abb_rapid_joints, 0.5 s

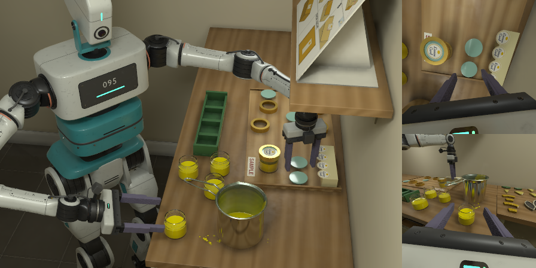R joints 59 62 -83 111 -38 14 -70, 497 -69 97, 41 86 -30, 88 -46 -13, 90. L joints 83 45 -74 53 79 -95 -19, 579 435 77, 0 0 -100, 42 91 0, 75. Torso joints 371. Base. Camera 1497 -656 1290, -63 47 -61, 61 80 -1
T_ROB_R: MoveAbsJ [59.0,61.5,-83.1,110.6,-37.7,13.7,-69.8], vmax, fine, tool0;
T_ROB_R: g_MoveTo 89.7;
T_ROB_L: MoveAbsJ [82.6,45.4,-74.0,53.1,79.1,-95.5,-18.7], vmax, fine, tool0;
T_ROB_L: g_MoveTo 75.2;
Set_torso [371.1];
Set_base [0.0,0.0,0.0];

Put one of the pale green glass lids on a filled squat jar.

T_ROB_R: MoveAbsJ [57.1,63.2,-79.9,108.5,-39.3,23.3,-77.7], vmax, fine, tool0;
Set_base [-0.2,0.0,0.0];
